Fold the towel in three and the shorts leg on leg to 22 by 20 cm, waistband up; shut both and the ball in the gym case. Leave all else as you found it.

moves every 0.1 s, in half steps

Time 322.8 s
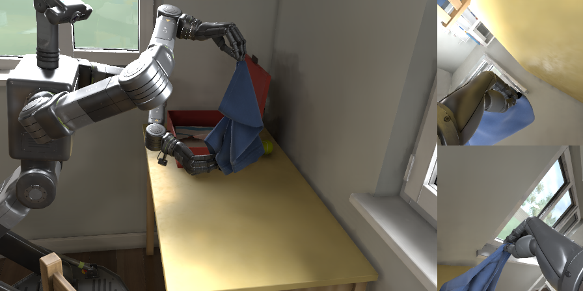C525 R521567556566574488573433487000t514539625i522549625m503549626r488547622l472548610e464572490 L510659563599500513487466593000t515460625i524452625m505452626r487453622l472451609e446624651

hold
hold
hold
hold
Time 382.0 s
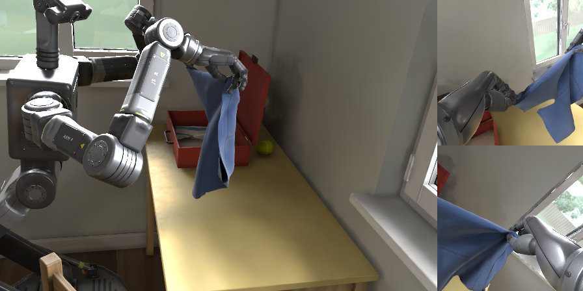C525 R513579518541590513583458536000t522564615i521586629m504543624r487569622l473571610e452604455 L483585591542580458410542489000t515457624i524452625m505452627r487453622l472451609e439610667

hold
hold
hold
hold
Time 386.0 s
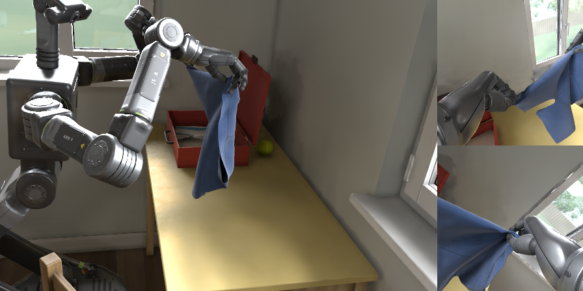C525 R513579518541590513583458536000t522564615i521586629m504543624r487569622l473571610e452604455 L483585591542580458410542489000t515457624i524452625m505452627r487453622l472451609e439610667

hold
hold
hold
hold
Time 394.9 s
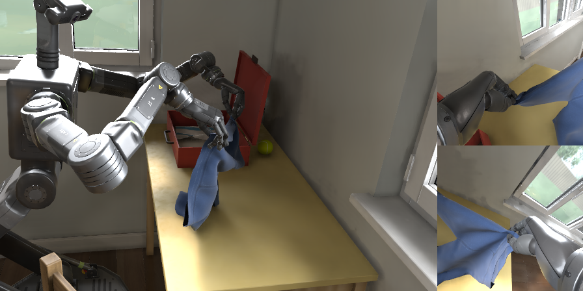C525 R505621521517598505598483494000t522563616i521586629m504543624r487569622l473571610e446603449 L524630597511589456404522519000t515456624i524452625m505451627r487453622l472451609e439634661

R523522482499502504500 L529522482
R523522482499502502500 L527520481499502502500
R523524482499504502500 L526520483
R520522483499504502500 L526518485500502500500
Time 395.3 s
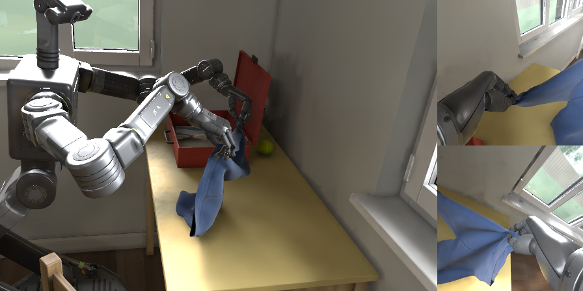C525 R510626517515599505599485493000t522563616i521586629m504543624r487569622l473571610e445605448 L530634593509589456404520521000t515456624i524452625m505451627r487453622l472451609e442634656

R519522485499502504500 L523518486502502501500
R519520485499502504500 L523516486
R519518485 L521516486
R517518487499502502500 L521516488499500502500
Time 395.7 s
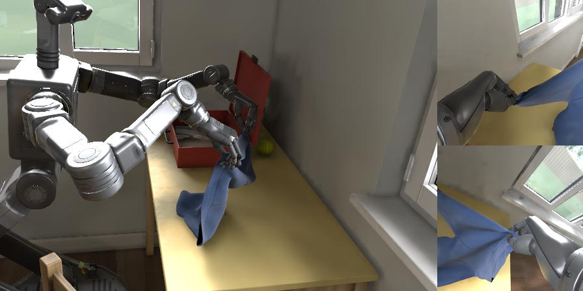C525 R514631514513599504599488492000t522563616i521586629m504543624r487569622l473571610e444607448 L534638590508590457404519522000t515456624i524452625m505451627r487453622l472451609e444633651

R516518488 L518516489
R514516490499502502500 L516512490
R513516492 L515512492502502501500
R511512493499500502500 L513510492
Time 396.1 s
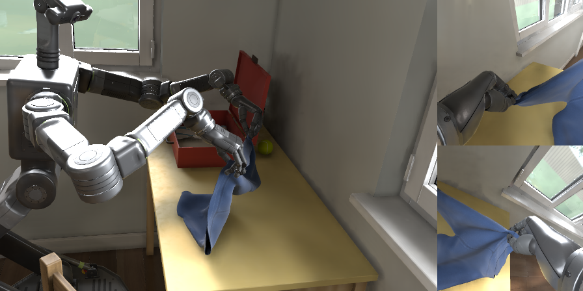C525 R518635511511599503599489491000t522563616i521586629m504543624r487569622l473571610e444608448 L538641588507590457404518522000t515456624i524452625m505451627r487453622l472451609e446632646

R511512493499500502500 L513510494
R511510493 L511508493500500500500
R510510495499502502500 L510508495
R508508494 L508506494
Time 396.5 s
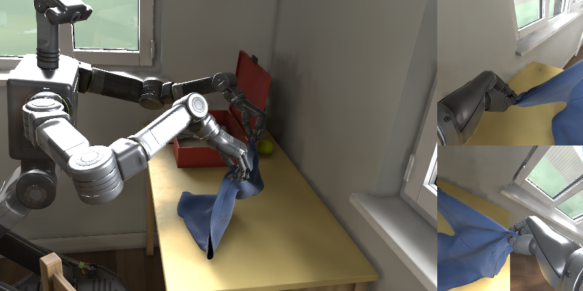C525 R521638510509600503599491491000t522563616i520586629m504543624r487569622l473571610e445609448 L541644586506590457404517523000t515456624i524452625m505451627r487453622l472451609e447631643

R506506496 L508504496500500500500
R501502496498500499500
L499498502
R497496501
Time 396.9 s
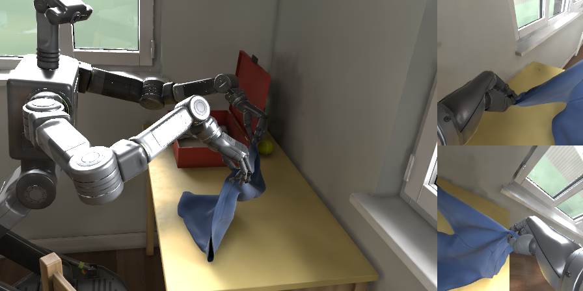C525 R521639509509600502599491491000t522563616i521586629m504543624r487569622l473571610e445609448 L542645585506590457404517523000t515456624i524452625m505451627r487453622l472451609e448631641

hold
hold
hold
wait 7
R502500501 L497498501
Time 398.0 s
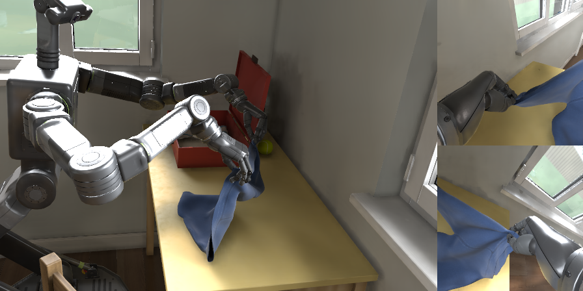C525 R521639509509600502599491491000t522563616i521586629m504543624r487569622l473571610e445609448 L542645585506590457404517523000t515456624i524452625m505451627r487453622l472451609e448631641

R506504500502500501500 L499500502
R511508499501500503500 L502504501
R515512499 L504506501500498500500
R517514499499498502500 L504506501
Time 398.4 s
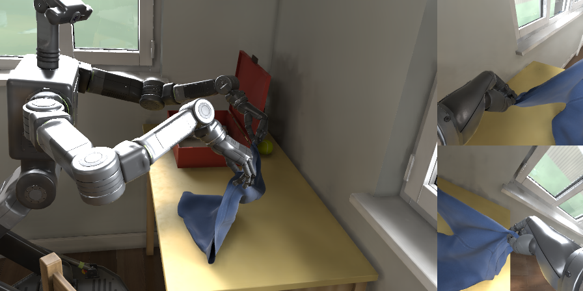C525 R524641509508600503599492491000t522563616i520586629m504543624r487569622l473571610e446610449 L543646585506590457404517522000t515456624i524452625m505451627r487453622l472451609e448631641

R520518498 L504506501
R521520498499498502500 L504508499500498500500
R524524497501498503500 L504508499
R526526498 L504510501500498500500
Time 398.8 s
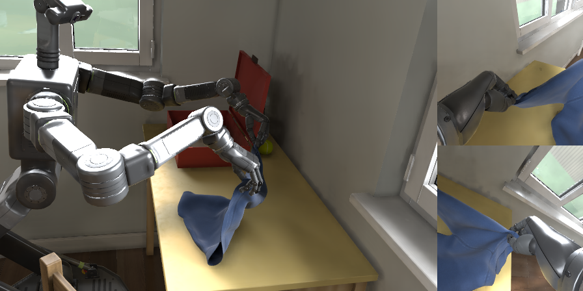C525 R529646508506600503600494493000t521563616i520586629m504543624r487569622l473571610e448611451 L545648585506590457404517521000t515456624i524452625m505451627r487453622l472451609e448631639

R526528498500498500500 L504510501500498500500
R523526499500498500500 L504510501500496500500
R521526498500498500500 L504510499
R522528497500498500500e510504509 L504510499501498498500
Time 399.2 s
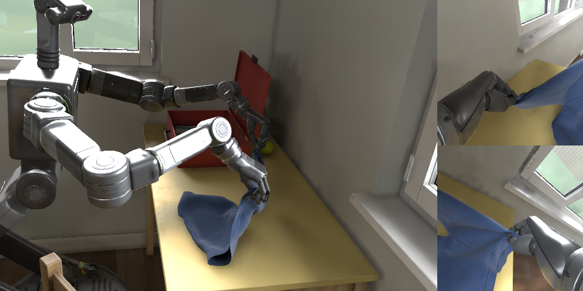C525 R534653507505600503600495494000t521563616i520586629m504543624r487569622l473571610e450614452 L546651585507590457403517519000t515456624i524452625m505451627r487453622l472451609e448632638

R524528497 L504510499501498498500
R523528499500498500500 L504510499500496500500
R523530499500498500500 L504510499
R523530499498496499500 L504510499500498500500
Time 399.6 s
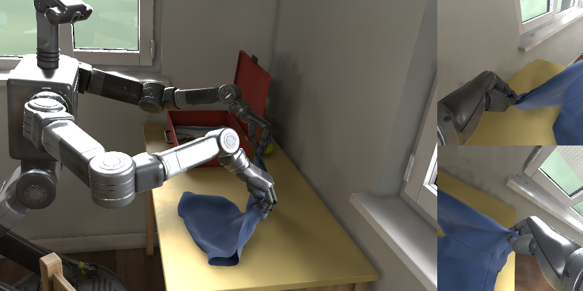C525 R540659506505600503600496496000t521563616i520586629m504543624r487569622l473571610e452615454 L548653584508590457403517518000t515456624i524452625m505451627r487453622l472451609e448632637

R521530498 L504508501500496500500
R519532500499496497500 L502510501
R518532497 L501510498500496500500
R513532498498496499500 L501512498
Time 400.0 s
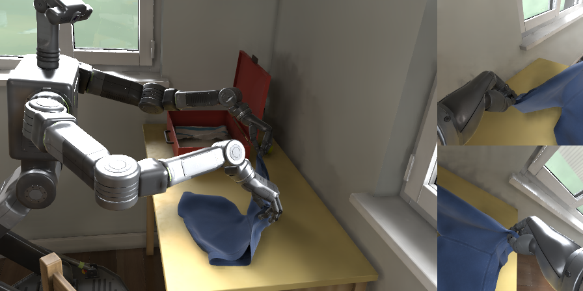C525 R544666506505600503600495498000t521563616i520586629m504543624r487569622l473571610e453618457 L549656584509590458403517515000t515456624i524452625m505451627r487453622l472451609e448633635

R511530499 L498512499499496497500
R506532500497496497500 L496512501499494497500
R504528499497498495500 L494512500499494497500
R502524501498496493500 L492508499499494496500
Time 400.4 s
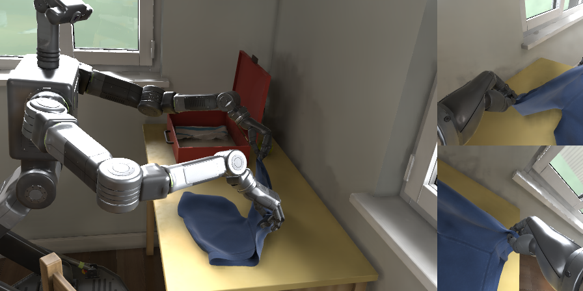C525 R546673505507600501600493501000t521563616i520586629m504543624r487569622l473571610e454620458 L549659583512590457402518512000t515456624i524452625m505451627r487453622l472451609e447635636

R501520498 L491510501
R500518500500498494500 L491506501499496496500
R498514499499498496500 L494504500499496497500
hold
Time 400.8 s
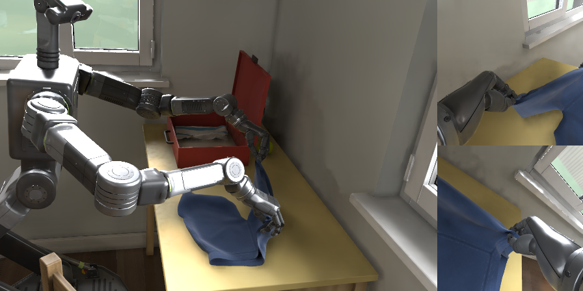C525 R546677505510600501599490503000t521563616i520586629m504543624r487569622l473571610e453622457 L548661583515589457403521509000t515456624i524452625m505451627r487453622l472451609e446639637

L497498501
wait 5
L497496503
hold
hold
R496498501499500497500 L491494501501500498500e499498508
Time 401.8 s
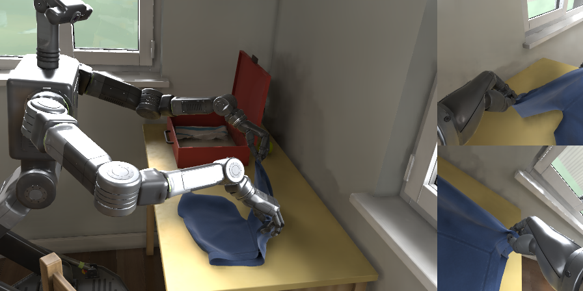C525 R546677505510600501599490503000t522563616i520586629m504543624r487569622l473571610e453622457 L548661583515589457403521509000t515456624i524452625m505451627r487453622l472451609e446639637

R491498501499500496500 L484494499
R487498500499500496500 L477494499501498496500
R486496498499500496500 L475494500
R485496500499498496500 L473494498501498496500
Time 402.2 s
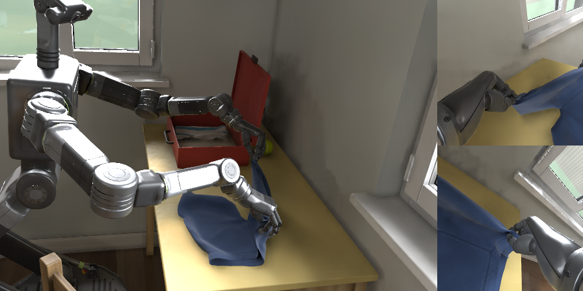C525 R545677505513599500599487504000t522563616i520586629m504543624r487569622l473571610e452622456 L544660583517589458403523508000t515456624i524452625m505451627r487453622l472451609e444641641

R484498499500498494500 L472494497499498496500
R482498498500498494500e486494485 L468496496499498496500
R480498496501498492500 L463496497499498496500
R480496498501498492500 L459494495502498494500
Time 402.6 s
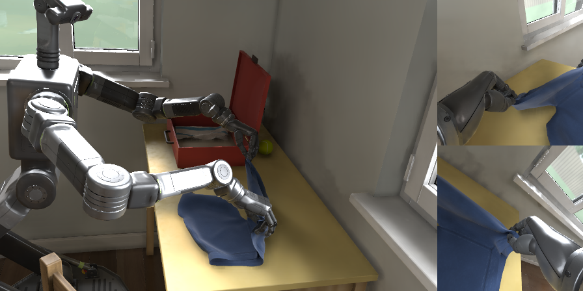C525 R542677504517599501598483505000t522563616i520586629m504543624r487569622l473571610e449622453 L539660582521589458404526507000t515456624i524452625m505451627r487453622l472451609e441645645

R478500497501500492500 L456496494502496494500
R478498497501500492500 L456496494500496494500
R478500497501498492500 L456498492500496494500
R478500497501498492500 L456498494502496494500
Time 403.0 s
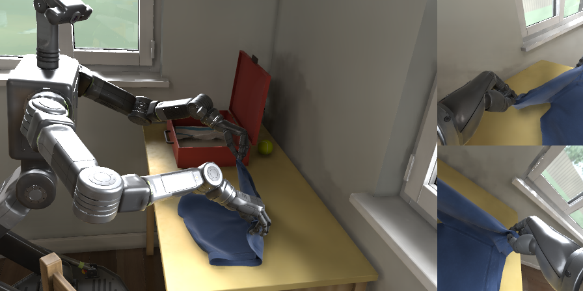C525 R538677504523597501597477506000t522563616i520586629m504543624r487569622l473571610e445622449 L530659580526588460405530504000t515456624i524452625m505451627r487453622l472451609e437651648

R478502497501498492500 L454498492502496494500
R480502498501498492500 L454502492500496494500e479520512
R482502498501498492500 L454506492500496494500
R481504500501498492500 L454510492502496494500
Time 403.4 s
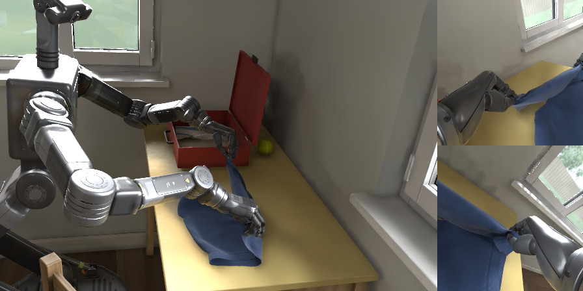C525 R534678503529596502595471507000t522563616i520586629m504543624r487569622l473571610e441622447 L521660578531587461406534501000t515456624i524452625m505451627r487453622l472451609e432656651

R482506498501498492500 L454514492502496494500
R482508498501498492500 L457516490502494494500
R482508498501498492500 L457518490502494494500
R482508498501500492500 L457520490502494494500
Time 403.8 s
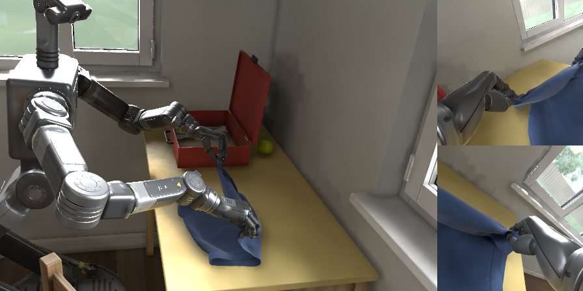C525 R531680502534594503593466508000t522563616i520586629m504543624r487569622l473571610e438623445 L513664576536586464408538498000t515456624i524452625m505451627r487453622l472451609e427662651

R484508499501500492500 L456522492501496496500
R483508501501498492500 L459522491501496496500
R484510499501498492500 L459520491501494496500
R484510497502498492500 L461520492502494494500
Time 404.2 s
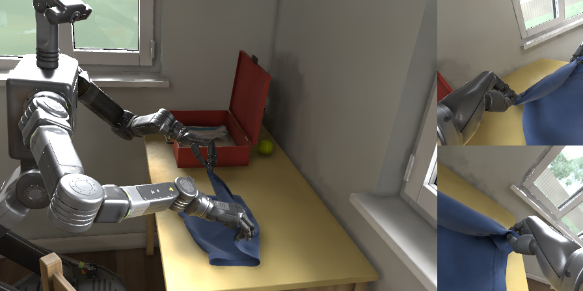C525 R528682502540592503591460509000t522563616i520586629m504543624r487569622l473571610e435624443 L505669575540585466409541495000t515456624i524452625m505451627r487453622l472451609e421668650

R484510499502500494500 L461520492501494496500
R484508499500500494500 L461522492503496497500e474520496
R485508501500498494500 L463522490503496497500e477518495
R485508500500498494500 L464524493503496497500e475520494
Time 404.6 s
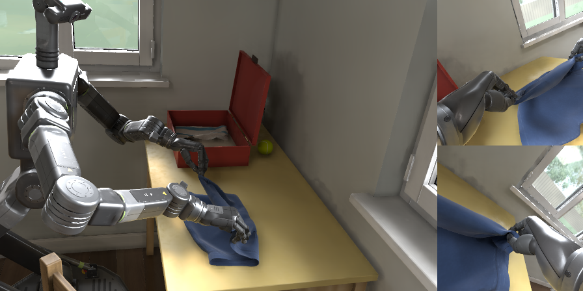C525 R526684502543590505589456510000t522563616i520586629m504543624r487569622l473571610e433625442 L498673573544584469410544493000t515456624i524452625m505451627r487453622l472451609e415673649

R485510500502498494500 L464526493503494497500e472524489
R486508498502500494500 L465526491503494497500e472522489
R486508498500500494500 L467526492
R488508498 L471524493503496499500
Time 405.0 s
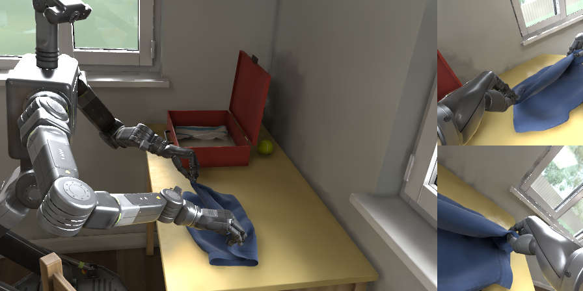C525 R523687501547588505588453510000t522563615i520586629m504543624r487569622l473571610e431625442 L491679571546584472411545491000t515456624i524452625m505451627r487453622l472451609e410677647

R489508501499500496500 L472524495503496499500
R492508499501500496500 L475522494503496499500
R492506499501500496500 L478518495503496499500
R492506498 L480516496
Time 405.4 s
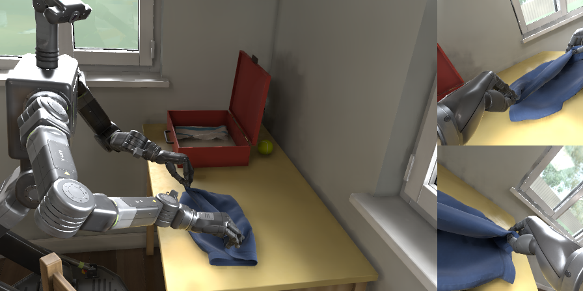C525 R522688501549587506586451510000t522563615i520586629m504543624r487569622l473571610e430626441 L487683570548584474412546489000t515456624i524452625m505451627r487453622l472451609e405680645

R494504500501500498500 L484514499501498498500
R494504500501500498500 L485514500503498499500
R496502501 L490510499
L494506500
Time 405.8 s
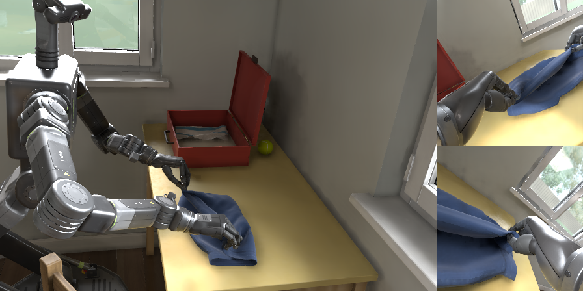C525 R521690501550586506586450510000t522563615i520586629m504543624r487569622l473571610e430627441 L485686569549584476413547489000t515456624i524452625m505451627r487453622l472451609e402682644

hold
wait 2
R496498501 L495500503
R492498499 L493502502
R485498500 L493506502500498500500
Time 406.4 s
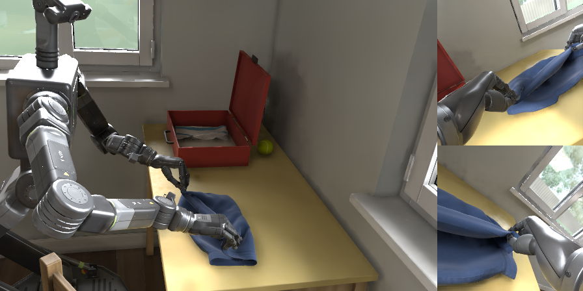C525 R520690501550586506586450510000t522563615i520586629m504543624r487569622l473571610e429627441 L484687569548584476413547489000t515456624i524452625m505451627r487453622l472451609e401682644

R484498499 L493506502
R484498499 L491506501
R484500499 L491506501497500501500
R485498501 L493506502
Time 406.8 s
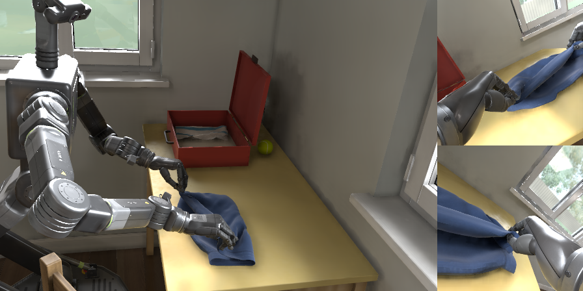C525 R517690501550586506586450510000t522563615i520586629m504543624r487569622l473571610e428626440 L483688569549584476413547488000t515456624i524452625m505451627r487453622l472451609e400683644

R489498501t496501499i500501500 L495504503t503477489
R493498502t495491503i500497499m500505500r500501500l500501500 L496502501t502487493i496508496m499502496r500494501l499495501
Rt494473508i500494499m500516502r500503500l500503500 Lt501505499i498494500m499489499r500489500l499487501
Rt494461509i501488497m499529504r500503500l500503500 Lt501518501i500481502m499484500r499481500l500480501
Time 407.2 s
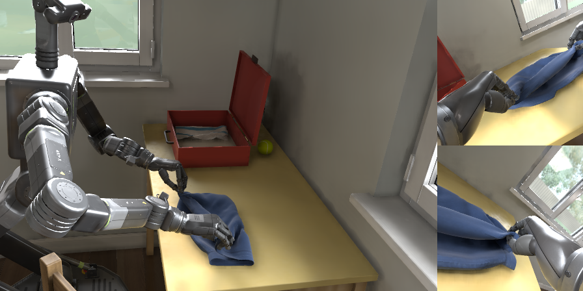C525 R515690501550586506586450510000t521556618i520582628m504548623r487570622l473572610e427625440 L482689569548584475412547488000t513457623i522450626m504448625r487448622l471445610e399683644

Rt494462506m500523501 Lt502520501i499480500m500486499r501486500l501485500
R499498502t496475502i500494498m500517499r500501500 Lt501516501i499483499m500488500r501490500
Rt499492500m500506499 Lt500506500i499494499m500494500r501494500l501496499
Rm500502500 Lt500501500
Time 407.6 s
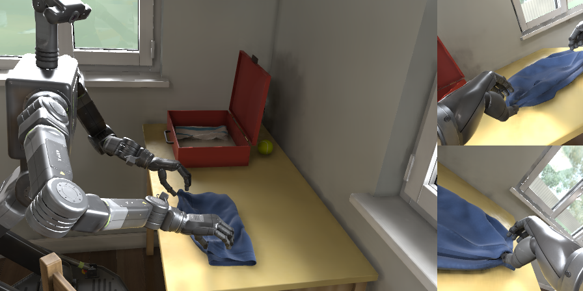C525 R515690501550586506586450510039t514519624i521572626m504574625r487572622l473574610e427625440 L482689569548584475412547487031t515477624i521430625m504431625r488432622l472430609e399683644

Rt500502500 Lt500499500i500501500
Rt500502500m500499500
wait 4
L502500501
Le508498502
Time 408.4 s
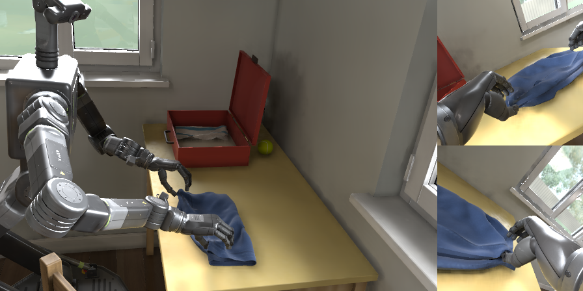C525 R515690501550586506586450510036t515521624i521572625m504573625r487573622l473574610e427625440 L482689569548584475412547487030t515476624i521430625m504431625r488430622l473428609e399683644

hold
hold
hold
R490498499 L494496504m500499500l500499500
R480498496r500501500l500501500 L489494509t500501500i500499500r500499500
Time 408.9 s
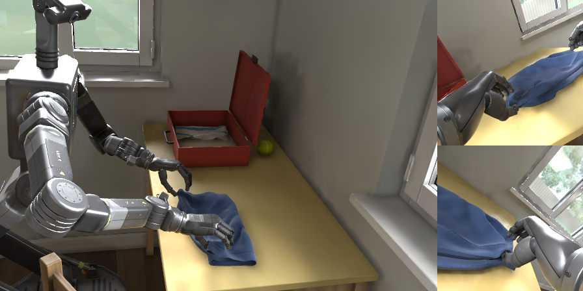C525 R515690501550586506586450510036t515521624i521572625m504573625r487573622l473574610e427625439 L482689569548584475412547488030t515476624i521430625m504431625r488430622l473428609e400683645

R473496493500498500500 L486492512502502501500m500499500l500499500
R469496492t500499500i500501500l500501500 L486490512t500502500i500498500m500498500r500498500l500498500
R467496492 L485488514502504501500
R470496488499498502500t500498500i500501500m500501500r500501500l500502500 L486486517501504503500t500502500i500498500m500498500r500498500l500498500
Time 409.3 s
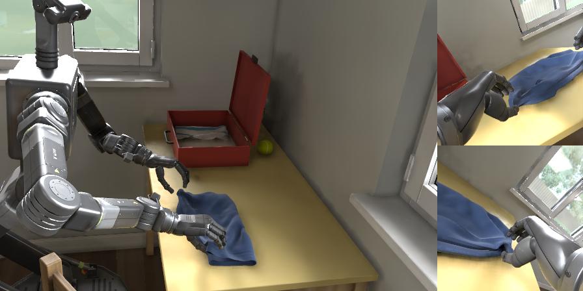C525 R509690499550586506586450510037t515521624i521573626m504573625r487573622l473575610e423622437 L479687571548584476412546489034t515478624i521429625m504429625r488428622l473426609e398682648

R480492489499494502500 L489482520501504503500
R490488491499492502500t500498501i500502500m500503501r500502500l500502500 L495478523501504504500t500502500i500498500m500498500r500498500l500498500
R497480489499486504500t500498500 L499476523503506505500l500498500
R500472485498478508500t500498500i500503500m500503500r500503500l500502500 L503472524503508505500t500503500i500498500m500498500r500498500l500497500
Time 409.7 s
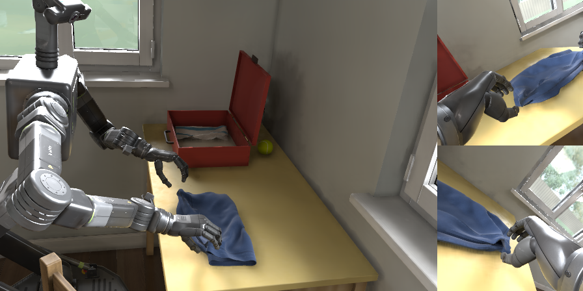C525 R506688497548587509586451516042t515518625i521575626m504575626r487575622l472577610e420618435 L478684575545586475411544493038t515479624i521426625m504427625r488426622l472424609e399680652

R502466480497472510500t500498500l500502500 L505470525503508505500l500498500
R502464482496468511500i500502500m500502500r500502500l500502500 L507468525502510507500t500503500i500498500m500498500r500498500l500498500e526472531
R504464482497470510500t500498500i500502500m500502500r500502500l500503499 L507472523504508508500e527472527
R502470486497472510500 L508474520503506505500t500501500e524476522
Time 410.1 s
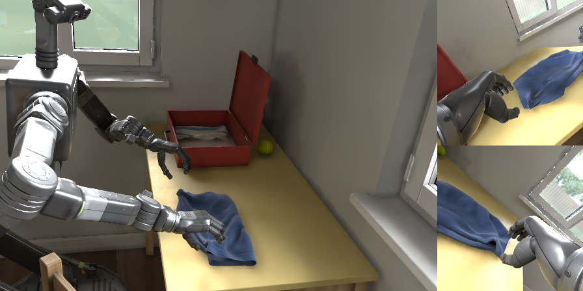C525 R506681493539591515584458534046t514516625i521577626m504578625r487578622l472580609e414610433 L479678580539588474409541499043t515482624i521424625m504424626r488424622l472422609e404675658

R502476488497476510500t501498500i500502500m500502500r500502500l500502500 L506482514503506505500t500501500i500498500m500498500r500499500l500498500
R501482490496480507500 L505486512
R501486496497486503500 L503488509501504503500i500499500l500499500
R502490494499490502500t500499500 L501492509
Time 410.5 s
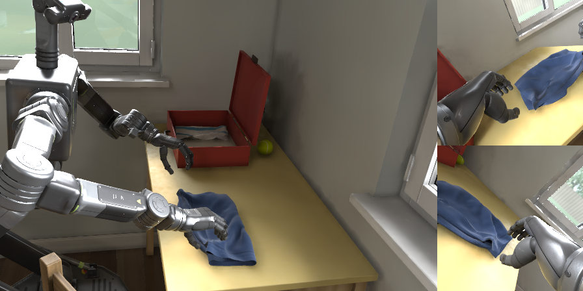C525 R506678491533593519580462547050t515515625i521579626m504579625r487580622l472582609e414606433 L480675582536590474408538503045t515483624i521423625m504423626r488423622l472420609e406672661

R501490490499490502500 L503490509501502503500
R502490494497488501500 L503490509501502503500t500501500r500499500
R504488499497484503500t500499500i500501500m500501500r500501500l500501500e539438521 L503488509501504503500i500499500m500499500r500498500l500499500
R509486499496478505500e558418535 L504486514501506503500m501500500r500499500
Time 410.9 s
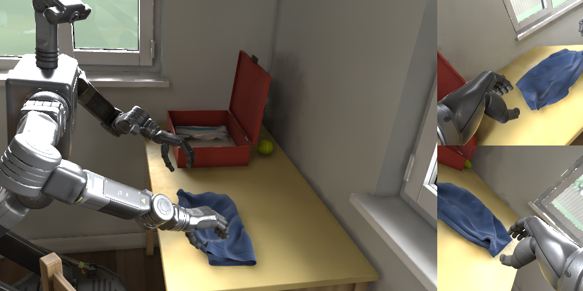C525 R507676489530593520576464553051t515514624i521579626m504580625r487580622l472582609e418597436 L480674583534590475407537505046t515484624i521423625m504422626r488422622l472420609e408671662

R511486497496472505500t500498500i500502500m500502500r500502500l500502500e569414547 L507480517501506503500t500502500i500498500m500499500r500498500l500498500
R512486495496470507500t500499500i500501500m500501500r500501500l501500500e568428551 L508480520503506505500t500501500i499500500r500500499l500499500
R511486493498472508500t500498500i500502500m500502500r500502500l500501500e561446551 L507482517503506505500t501502500i500498500m500498500r500498500l500498500
R513486494496472507500t500499500i500501500m500501500r500501500e559460550 L507480517503506505500t501500500i500499500m500499500r500499500l501500500
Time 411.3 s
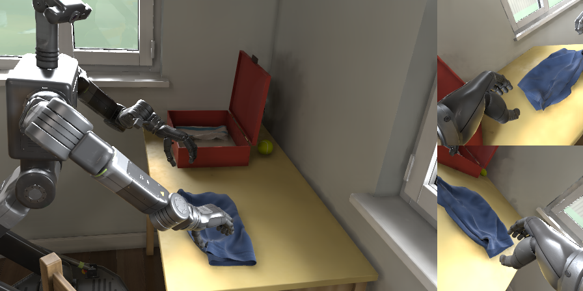C525 R509674488522595523566469568054t515513625i521581626m504581625r487582622l473583609e431582445 L482670586531592475406534509049t515485624i521421625m504421626r488421621l472418609e410667666

R514488494496470507500t500498500i500502500m500501500r500502500l500502500e556474547 L507480517503506505500t500502500i500498500m500498500r500498500l500498500
R518486495496470507500t500499500i500501500r500501500l500501500e553484544 L509480518503506503500t500501500i500500501m500500499r499500500l500501500
R518488495496472507500t500498500i500501500m500501500r500501500l500501500 L507484517503506503500t500503500i500498500m500498500r500498500l500498500
R520488496496472507500t500499500 L508482515503506503500t500501500i500500499m500499500r500499500l500499500
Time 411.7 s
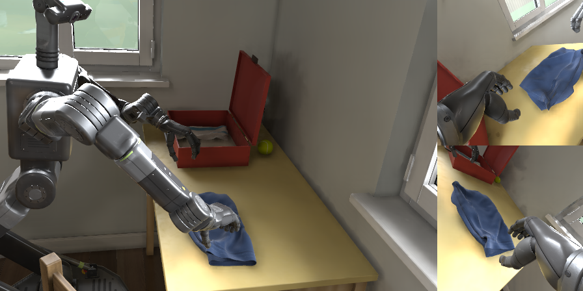C525 R512672487512596524552474581057t515511625i521583626m504582625r487583622l472585609e442578454 L483667589527593476406531514052t515487624i521420626m504420625r487419622l472417609e413663669

R522490497496470507500t500499500i500501500m500502500r500501500l500501500 L508482515501506503500t500502500i500498499m500497500r500498500l500497500
R524490497496470505500m500501500 L508484513501506503500t500500501i500499500m500499500r500499500l500501500
R523492499494472504500t500499500i500501500m500501500r500501500 L508488513501504503500t500502500i500498501m500498500r500498500l500499500
R521492500494474504500 L507488511503504503500t500501500i500500501m501500500r500499500l500499500
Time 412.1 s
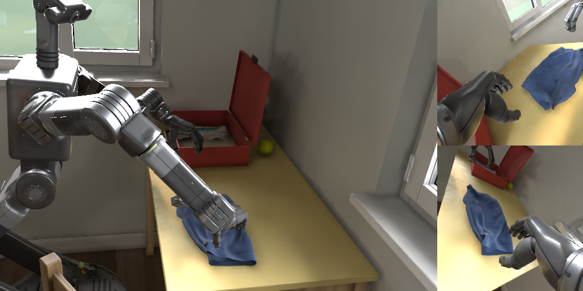C525 R517670486503597522535478591059t515510625i521583626m504584625r487584622l472586609e452580462 L486664592524594476406529518055t515488625i521418625m504418625r487417622l472416609e414659671

R520494502496476505500 L505490510501504503500t500502500i500499500m500499500r500498500l500498500
R518494502497480503500 L506490508501504503500t500501500r500499500
R516496503497482503500 L504492508t500501500i500498500m500499500r500499500l500499500
R516496503497484503500 L504492506501502503500t500501500m500499500
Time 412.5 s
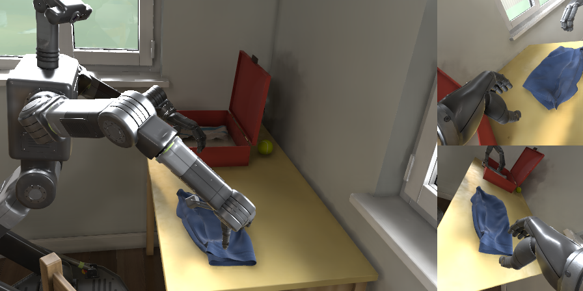C525 R521670486497598520522481596059t515510625i521584626m504584625r487584622l472586609e459585468 L487663593522595477406527521058t515490624i521417625m504417625r487416622l472414609e416657672

R514496502499486502500 L503494505
R510496501499488502500 L503496505502502501500
R506496502 L501496503
L499496502
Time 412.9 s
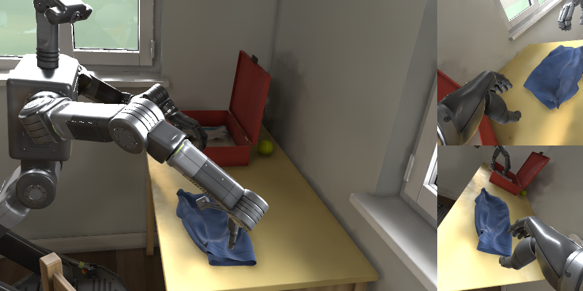C525 R523670486494598519514482597059t515510625i521584626m504584625r487584622l472586609e462590471 L488662594521595478406526522059t515490624i521416626m504416625r487416622l472413609e417656672

hold
hold
hold
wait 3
R497492497
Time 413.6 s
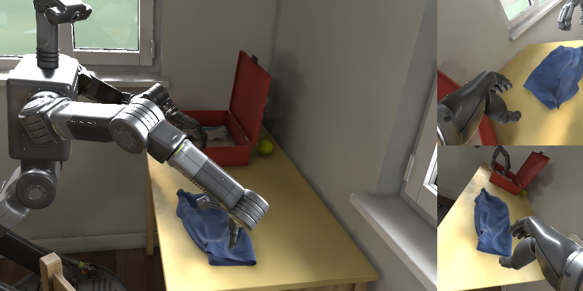C525 R523670486494598519514482597059t515510625i521584626m504584625r487584622l472586609e462590471 L488662594521595478406526522059t515490624i521416626m504416625r487416622l472413609e417656672

R497486489499502497500
R497478478499502496500
R493472468499504496500
R489466461501506496500 L497498501
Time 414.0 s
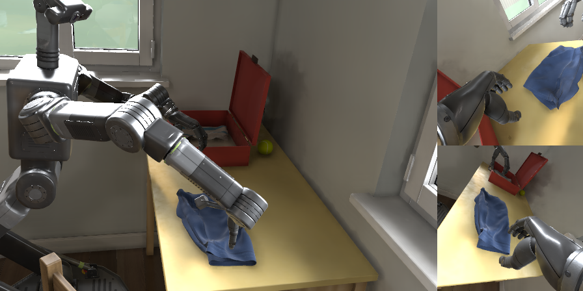C525 R523667483496598519515482597059t515510625i521584626m504584625r487584622l472586609e460588469 L488662594521595478406526522059t515490624i521416626m504416625r487416622l472413609e417656672

R487458454502508494500
R483454448502510492500
R480452443502510492500
R474452437504510493500
